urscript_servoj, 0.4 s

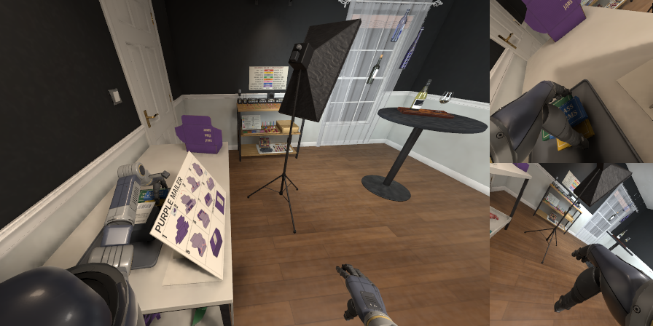R joints 107 34 -130 121 -1 -42 30, 437 -159 3, 37 7 -93, 91 20 37, 96, tips 15 -12 123, 21 106 124, 4 106 126, -12 106 122, -28 104 102. L joints 64 57 -30 53 32 -69 -10, 513 651 55, 0 0 -100, -87 -50 0, 96, tips 15 12 123, 21 -101 126, 4 -106 125, -13 -106 121, -28 -102 104. Torso joints 542. Base. Head 23 32. Camera 115 36 606, 78 33 -53, 39 -92 0
servoj([1.8631, 0.5953, -2.2754, 2.1112, -0.0109, -0.7357, 0.5303]) # right
rq_move(0) # right
set_thumb([0.015, -0.012, 0.123]) # right
set_index([0.021, 0.106, 0.124]) # right
set_middle([0.004, 0.106, 0.126]) # right
set_ring([-0.012, 0.106, 0.122]) # right
set_little([-0.028, 0.104, 0.102]) # right
servoj([1.1157, 1.0032, -0.5275, 0.9320, 0.5635, -1.1968, -0.1711]) # left
rq_move(0) # left
set_thumb([0.015, 0.012, 0.123]) # left
set_index([0.021, -0.101, 0.126]) # left
set_middle([0.004, -0.106, 0.125]) # left
set_ring([-0.013, -0.106, 0.121]) # left
set_little([-0.028, -0.102, 0.104]) # left
set_torso([0.542])
set_base([0.000, 0.000, 0.0000])
set_head([0.4002, 0.5515])

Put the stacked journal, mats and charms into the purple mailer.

set_thumb([0.015, -0.011, 0.123]) # right
set_middle([0.004, 0.107, 0.126]) # right
set_little([-0.029, 0.105, 0.102]) # right
servoj([1.1185, 1.0029, -0.5264, 0.9318, 0.5648, -1.1970, -0.1749]) # left
set_index([0.021, -0.105, 0.125]) # left
set_ring([-0.013, -0.107, 0.121]) # left
set_little([-0.028, -0.104, 0.102]) # left
